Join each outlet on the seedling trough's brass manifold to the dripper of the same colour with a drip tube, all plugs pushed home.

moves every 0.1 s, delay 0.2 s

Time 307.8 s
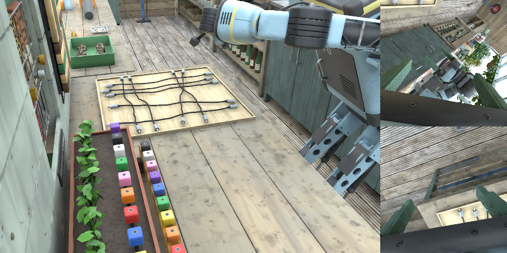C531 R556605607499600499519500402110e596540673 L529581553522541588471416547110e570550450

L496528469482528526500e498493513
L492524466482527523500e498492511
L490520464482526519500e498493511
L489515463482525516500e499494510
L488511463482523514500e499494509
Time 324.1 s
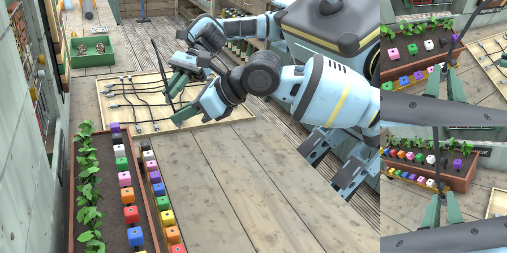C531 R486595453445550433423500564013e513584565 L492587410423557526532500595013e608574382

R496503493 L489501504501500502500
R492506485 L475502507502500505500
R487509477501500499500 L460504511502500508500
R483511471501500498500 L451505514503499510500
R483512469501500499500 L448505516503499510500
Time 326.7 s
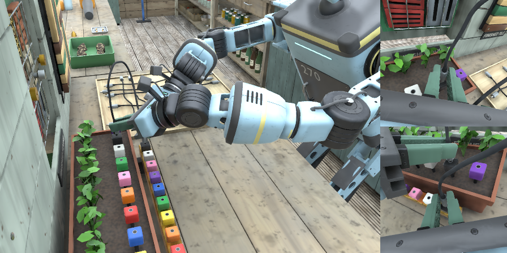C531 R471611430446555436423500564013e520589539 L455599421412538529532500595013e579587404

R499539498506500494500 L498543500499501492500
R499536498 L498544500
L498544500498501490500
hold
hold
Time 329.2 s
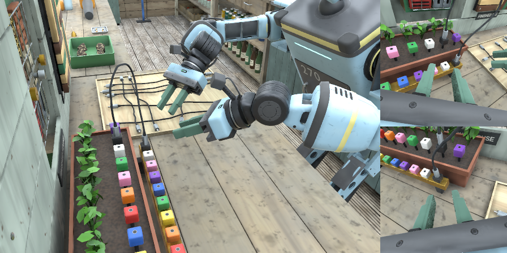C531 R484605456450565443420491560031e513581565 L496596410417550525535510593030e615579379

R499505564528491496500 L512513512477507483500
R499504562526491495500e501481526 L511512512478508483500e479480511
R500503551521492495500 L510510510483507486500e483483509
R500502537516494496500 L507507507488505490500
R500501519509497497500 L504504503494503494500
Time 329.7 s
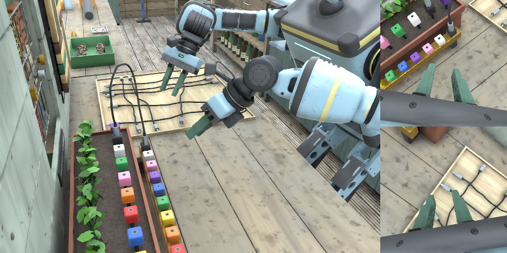C531 R484607489461588473412473538031e513572580 L503603417438578508552534578030e606570383

hold
hold
hold
R500500500 B500499499
B500495493
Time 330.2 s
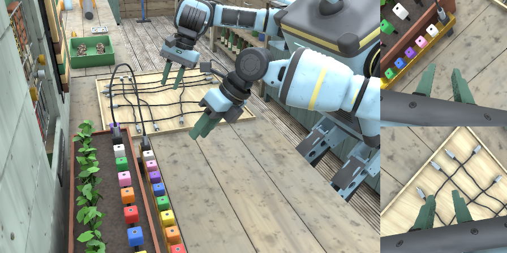C531 R484608496465592481409472532031e513571581 L504604418444583504558536574030e604569384

B500488481
B500480468
B499474460
B499471456
B499472457
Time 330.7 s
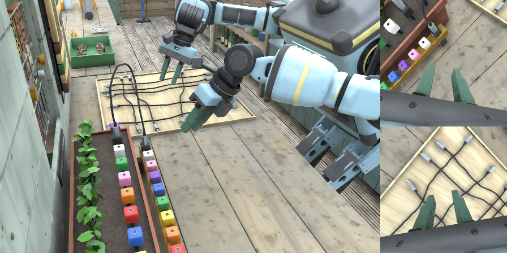C531 R480608512464592484412472538031e516571599 L495604433444583508562535570030e590569395

B500476464
B500483474
B500492487
hold
hold
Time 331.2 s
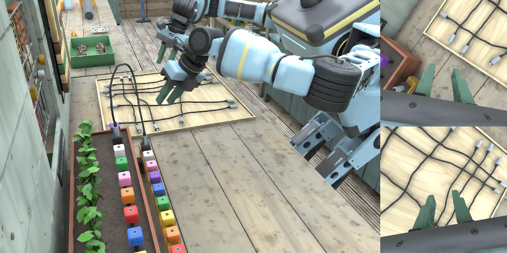C531 R476608545462592488417473549031e522571623 L480604465446583515571536561030e571569412

hold
hold
hold
hold
hold
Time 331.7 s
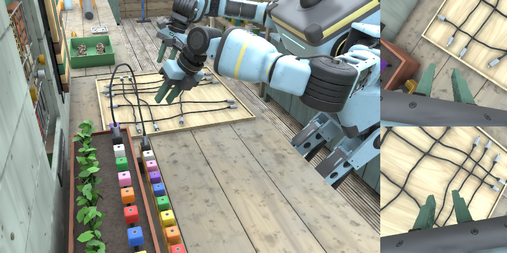C531 R476608545462592488417472549031e522571623 L481604465446583515571536561030e572569411

R504502513505498497500 L503503507493503497500
R508505528511495494500 L506507516486507492500
R513507544517491490500 L510510525478512487500
R517508556521489487500 L513512531473516483500
R519509561522488485500 L514512533472517480500
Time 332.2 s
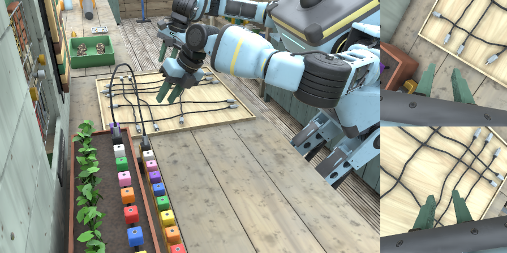C531 R479609553468595497413472542031e523570627 L483606469453588507578537550030e565565419

R519509561522487484500 L515512533473517478500
R518509559521488483500 L514512532475517478500
R517510555519489483500 L514514530478516478500
R513517543515492486500 L511519524484513482500
R509523530510495490500 L507525517490509487500
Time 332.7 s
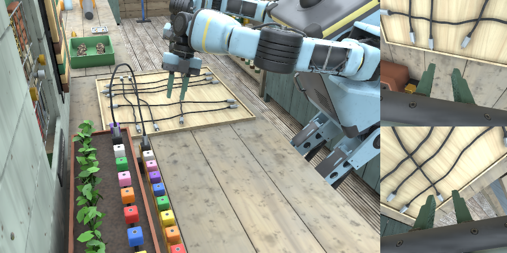C531 R488614582490596528402486514031e527569635 L490613485483595473597520509030e550560443

R505524515505497495500e506462498 L503526507495504493500e495509514
R502521505e504460494 L501522502e496508505
R501513502 L501512499
R501507501
hold
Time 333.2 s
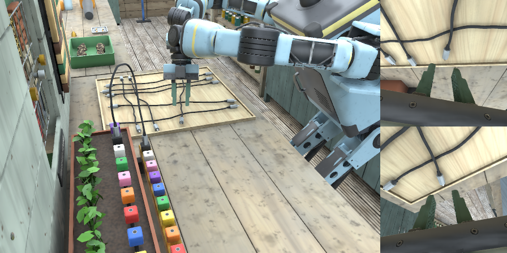C531 R492624595501591542400499503031e529563638 L493624493497591458600500493030e544564458

hold
R500513500500499499500 L499512500500497500500
R500524501500498499500 L499523501500495500500
R499526501501498500500 L499525501500496500500
R500520500 L500519501500498500500
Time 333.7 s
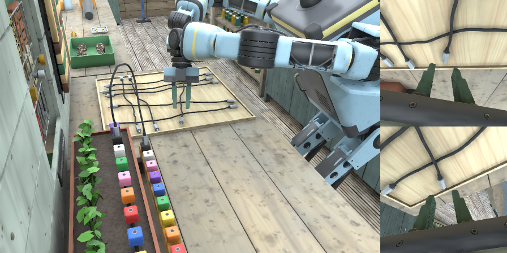C531 R492627595502591542400500503031e529563638 L493627493498591458600500495030e544566459

R501514499500499500500 L501513500500499500500
R501509500 L500509500
R500505500 L500505500
L500502500
hold
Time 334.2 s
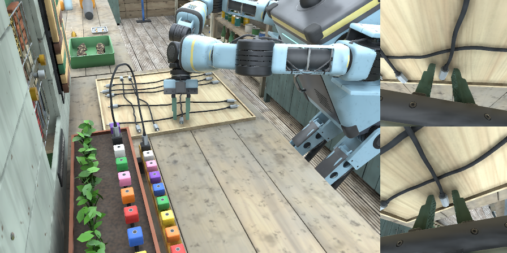C531 R492637596501590543400501501030e528568637 L493637493500591458600500500030e543572460

R499502500500500500470 L500501500500500500470
hold
hold
hold
R501502501
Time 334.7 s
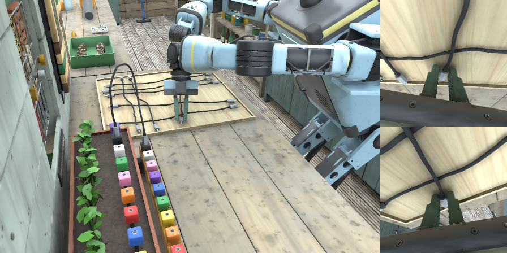C531 R492637595500590543400500501014e528568637 L493637493500591458600500500014e543572460

hold
hold
R501494499 L500493502
R501483495499500500500 L500483503
R498471487498502503500 L499470503502498502500
R496464479496505506500 L498463501504496504500
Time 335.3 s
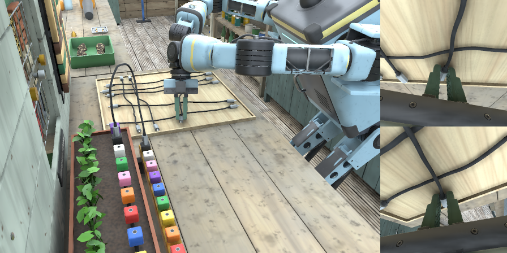C531 R492636595501590543400500501013e528568637 L493635494500591458600500500013e543572460

R491464468493508510500e498480486 L495460495507492508500
R487467458490511515500 L493460490509489511500
R485469449487514518500 L493460485512487513500
R484470445484516519500 L492460482515485514500
R483470443482517519500 L491460481516484514500
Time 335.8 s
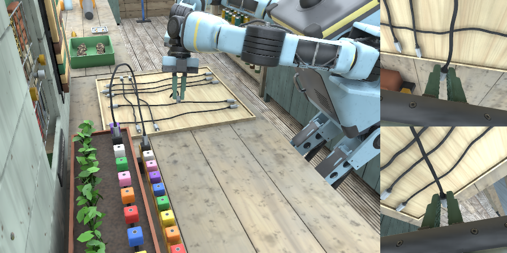C531 R488618579488594532403483516013e527559632 L491615491492594468598513514013e546562453

R482471443480517519500 L491461481517483513500
R482475443478517519500e497490478 L491466482518483512500
R481479443476518518500 L491473482519482512500
R481485441474519518500 L491483481522481512500e520504467
R481491441471519517500 L491491481524481511500
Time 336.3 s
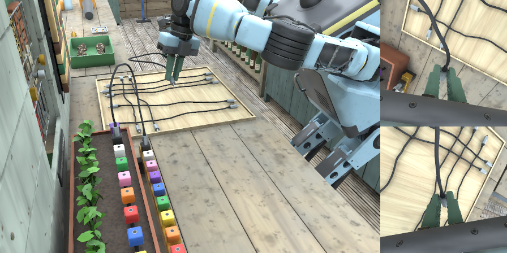C531 R477601545459591502428466560013e524553617 L486593480472596497581525554013e557556432

R482493441469518516500 L491494481525481510500
R483494443468517515500 L491495482525482508500
R486495454473513511500 L493495486521486506500
R490496467480508508500 L495497490515490504500
R494498483489504504500 L497498495508495502500
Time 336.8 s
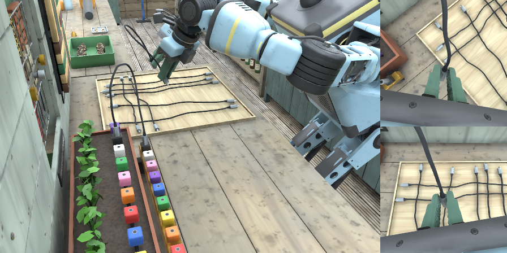C531 R469597516434572477457490590013e521557606 L481589471454586523556507583013e567562418

L499500499503499501500
hold
R500501501500500501500 L500500500
hold
hold
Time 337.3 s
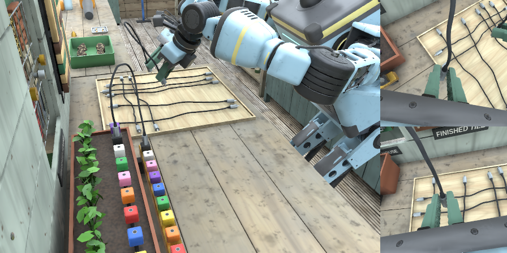C531 R467596510429564471462500593013e520561602 L480588469450581529550500586013e570565414

hold
B500504503
B500510507
B500516512
B500522517
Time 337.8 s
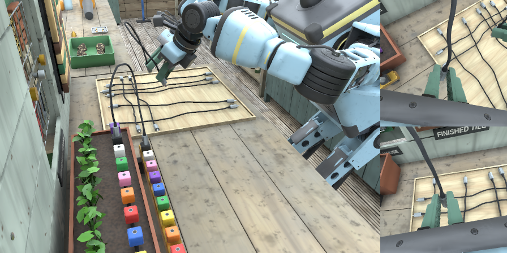C531 R467596507429564470461500592013e520561599 L481588466450582528549500587013e571565411

B501527522
B501531524
B500533526
B500534527
B500534526
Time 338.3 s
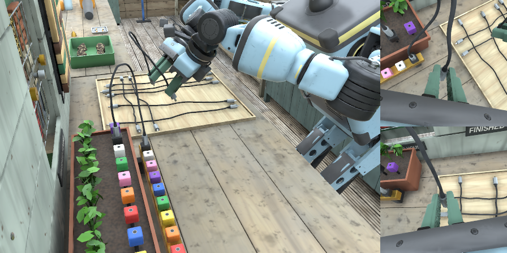C531 R473596479432564465454500589013e518561575 L490588439448582525542500591013e585565392

B500532524
B500528522
B500524520
R500499502 B500519515
B500513510
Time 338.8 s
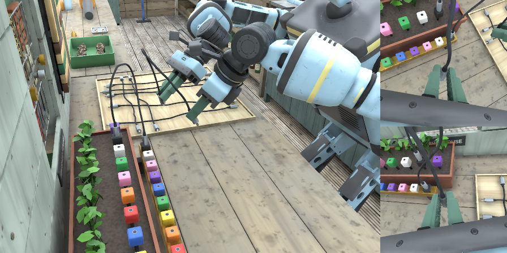C531 R482596451435564459447500585013e519561553 L503588413446581520535500594013e599565375

hold
hold
hold
hold
hold
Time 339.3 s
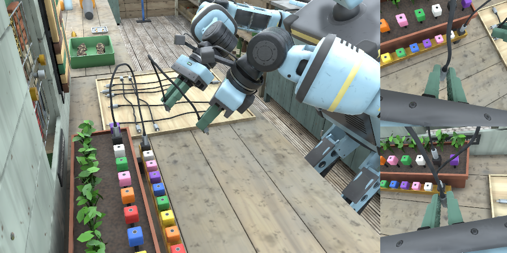C531 R485596443436564458445500583013e519561543 L506588406445582519532500595013e606565369

hold
hold
hold
R498502495499500502500 L489501501501500504500
R497504488498500503500 L475502501503500508500
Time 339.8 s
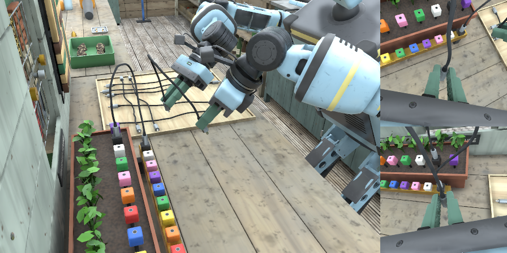C531 R485596443436564458445500583013e519561544 L506588406445582519532500595013e605565369

R495507481496500505500 L460503502504500512500
R493508476495500507500 L450502503505500516500
R492509474495500507500 L446503503506499518500
R492508474495500507500 L446503502506499518500
R492509476495500507500 L449503503505500517500
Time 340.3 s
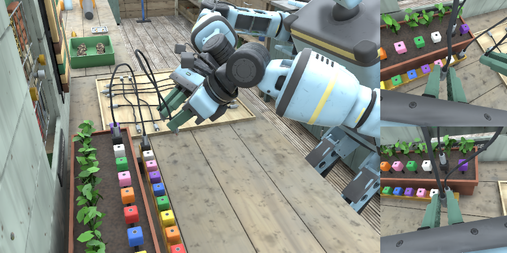C531 R482599434431556454445500583013e520564538 L488589406431568524532500595013e599570372

R492510478496500507500 L453504504504500516500
R490513481497500505500 L461508504503499512500
R489514485498500503500 L470511504502499508500
R490512490 L480511503
R494509494 L489509503
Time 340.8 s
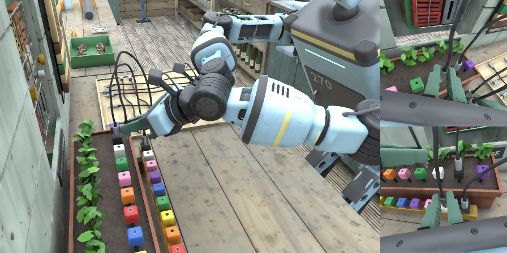C531 R477605422425545451445500584013e522572527 L463593408416546528531500595013e586581383

R497505498 L496504502
Re500499500
L500500500e500499500
Le500497500
hold
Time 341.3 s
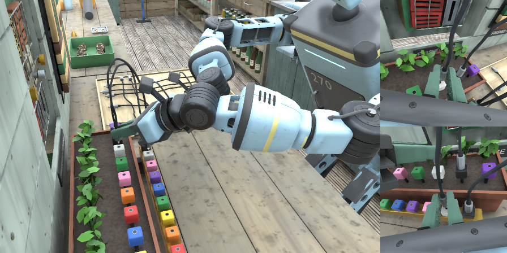C531 R475609420425544451445500584013e523575523 L459596409415544528531500595013e582584387

hold
L500500500501500500500
hold
hold
R499502499 L500503500
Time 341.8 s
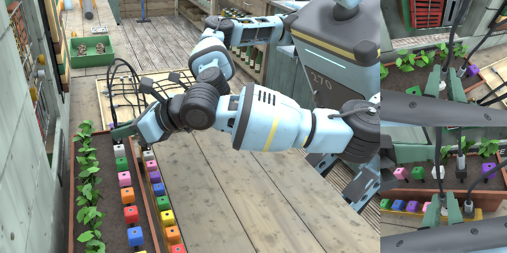C531 R475609420425544451445500584013e523574523 L459596409414543528531500595013e582583387

R498506498 L500507500
R498509497 L499510500
R498509498 L498509500
R499509499 L499509501
R500510500500499499500 L499511501500500499500
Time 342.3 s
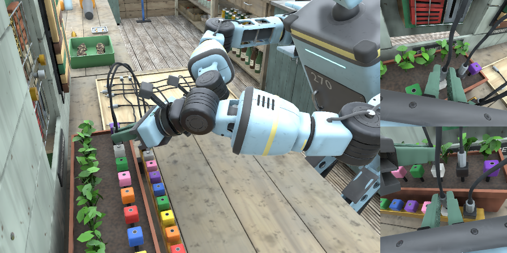C531 R474611419425544451445500584013e524576522 L459599409414543528531500595013e582584387

R500516499501499497500 L499518501500501497500
R500522499502500496500 L499526501499501495500
R500529499503500495500 L498534501499500494500
R499535499504500493500 L498541501499500492500
R499536498 L498541501498501491500
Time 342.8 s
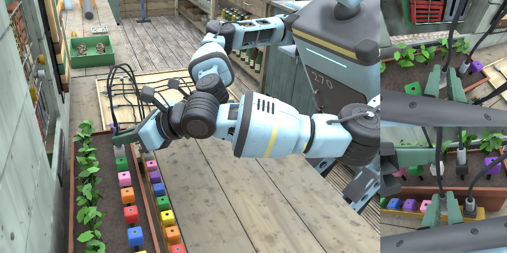C531 R474612419425543450445500584013e524578522 L459601409414542528531500595013e582586388

L498542501
hold
hold
R499532498505499493500
R499531499 L498539501
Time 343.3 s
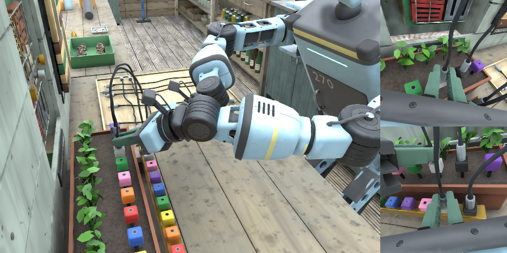C531 R474614419425543451445500584012e524580521 L459601409413541527530501595013e582587388

R499521499503500495500 L498527501499501492500
R500507499501500498512e499496501 L499510501500501495511
R500502499e500493502 L499504501500501497500
R499499499501500499500 L499501501
L501495501
R502502501500500499500
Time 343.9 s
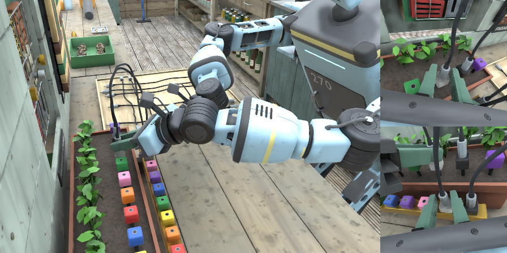C531 R474614419425544451445500584024e524579522 L458603409414542528531500595024e582588387

R504498503 L504498498
R509495507 L510495496
R515489510 L521490493
R520486513 L530487491
R520487513 L537488487
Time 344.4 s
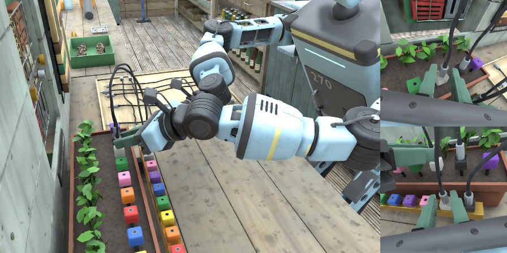C531 R477613421425544451445501584024e523577524 L462600408414543528531500595024e584586385

R517491511500500500500e497490510 L542491486501501500500
R513494509 L547494485
R512496508500500500506 L550496483500500500506
R513499510503500497500 L549500485496501499500
R517500514508499494500 L545503489489503498500
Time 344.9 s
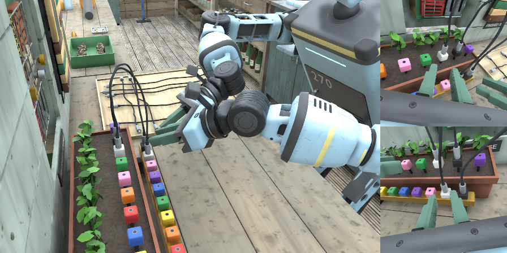C531 R487607428425544450445501584024e521572531 L487594399414543528531500595024e608583366

R523501522516498489500 L540508493480506496500
R528503529522497484500e501475508 L534511496472509495500e512495495
R532503532525495480500 L530514498467511493500e511486496
R535503534527494478500 L529516499465512492500e507481498
R531501531523494480500 L524512499470511492500
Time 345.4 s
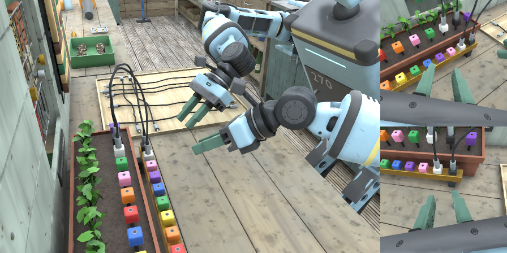C531 R498607439438568462441490580030e521565535 L506598396420556519541529586030e621581361

R524501523517495484500 L518511500478509493500
R514501513511497490500 L510506500487506495500
R506501505505499495500 L504502499
hold
hold
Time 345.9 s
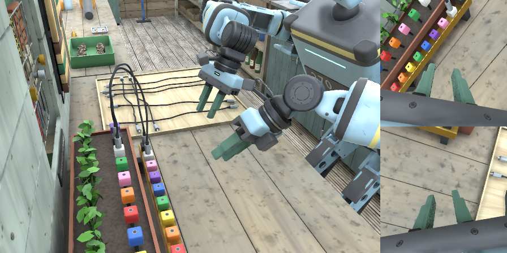C531 R511608451462591484430484570030e522558536 L516603396428570504558556560030e624575360

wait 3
R499501500
hold
R499501500
hold
hold
B500499498
B501495491
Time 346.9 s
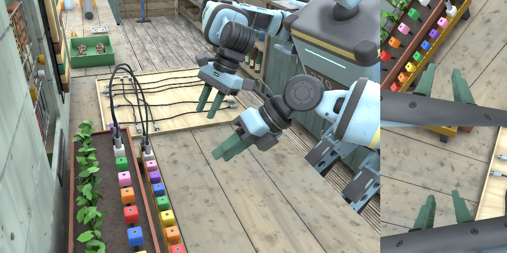C531 R511608451463592484431484570030e522559536 L516603396429570504558555560030e624575360

B503487479
B505480466
B506474456
B506469449
B507467446
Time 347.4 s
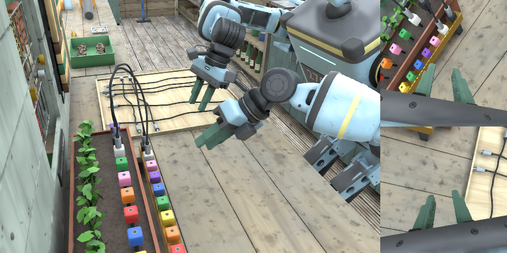C531 R502608470462592488438484577030e520559554 L502603415429570511563555554030e606575369

B507468447
B506471451
B505476458
B504482468
B502489481
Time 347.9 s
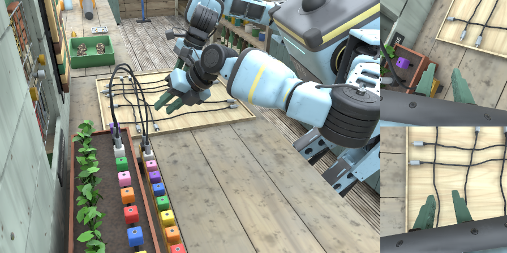C531 R489608508460592494452484586030e522559584 L480603454433570523572555543030e577575388

B501495491
B501494490
B502488479
B504479465
L499500505 B505473454
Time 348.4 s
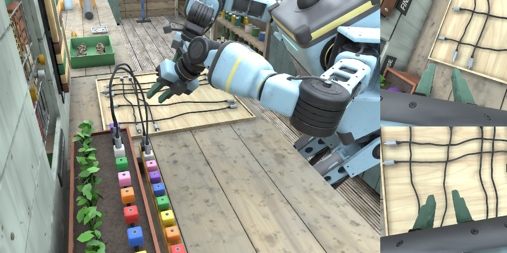C531 R487608522460592498458484589030e525559598 L474603468434570528574555538030e564575399

B505469449
B505469449
B505472453
B504477460
B503484472
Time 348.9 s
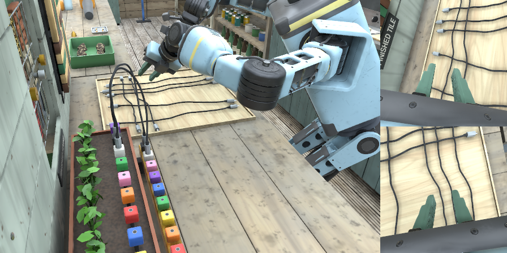C531 R485608567460592505476484596030e538559635 L462603517441570540580555522030e536575431

B501493486
hold
hold
hold
hold
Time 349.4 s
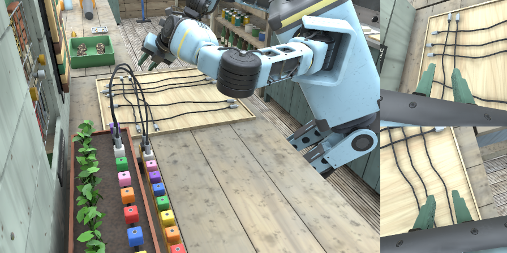C531 R487608578460592507481484597030e543559643 L460603529443570543581555518030e530575440

hold
hold
hold
R508502499501499495500 L493503502492504501500
R517504497502498490500 L485505504484508503500
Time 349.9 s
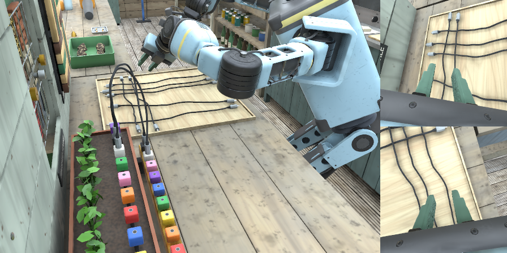C531 R487608578460592507481484597030e542559643 L460603530443570543581555518030e530575440

R525506495504497485500 L476508507475513504500
R532506494505495480500 L470511508468517504500
R536506493504495478500 L468511509465520503500
R537507494504495477500 L468510508465521501500
R536506494504495477500e496502485 L468510508466521499500
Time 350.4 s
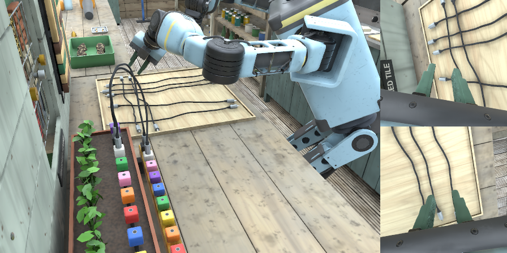C531 R499611576485598511471485595030e541559640 L449607533446581524577559476030e522572453

R536505493503495478500e498496486 L468510508466521498500
R534505493502495479500e498499488 L470510508468521496500
R531507494502496480500e498499487 L472509508471520494500
R525514496501497484500e497506491 L477516506476516494500
R519521497501498488500e496514494 L483524504482512496500
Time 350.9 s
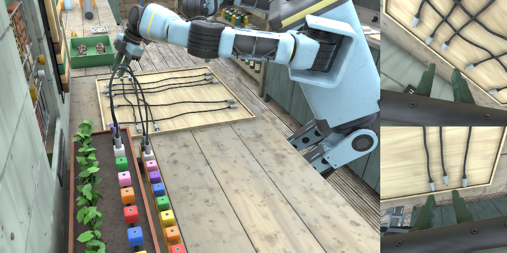C531 R518614572524596517458494590030e539560633 L432613537453588491557522421030e512567484

R512524498501499493500e496516496 L490526502490507498500
R504523499500499497500e497513498 L496523501
R501514499 L499515500499500500500
R500506500
hold
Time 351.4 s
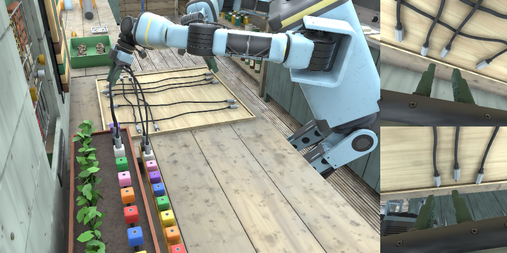C531 R525625571538590519454500589030e538567629 L426625539456587477545500411030e511574504

hold
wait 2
R500499500
R500499499
R500499499
hold
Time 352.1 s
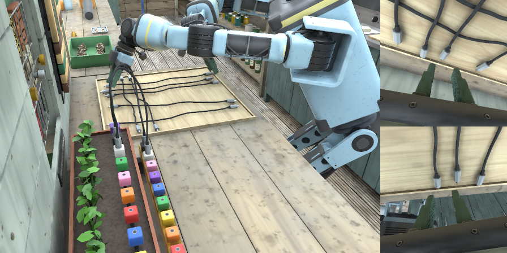C531 R525625571538591519454500589030e538567630 L426625539456587477545500411030e511574504

hold
R501513496500508500500 L500512500500508500500
R502526493500515501500 L500523501500516500500
R501527494500513500500 L499525500500514500500
R500520498500507500500 L499519501501508500500
R500515500 L500514501
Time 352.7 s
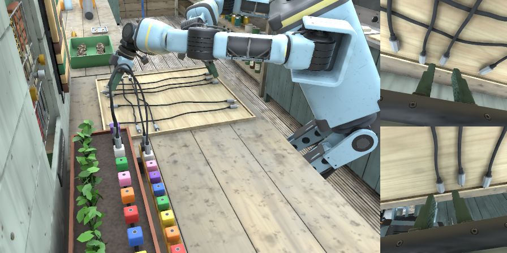C531 R526632569540591514467500594030e537571630 L426631539453587484532500405030e510577498

R500510500 L501509500
L501505500
R500502500 L500502500
hold
R500502500500500500470 L500501500500500500470
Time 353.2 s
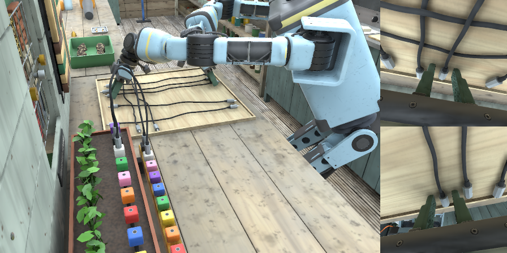C531 R526637569540591512470500596030e537574630 L426637539452587486528501404030e510579497

hold
hold
L499502500
hold
hold
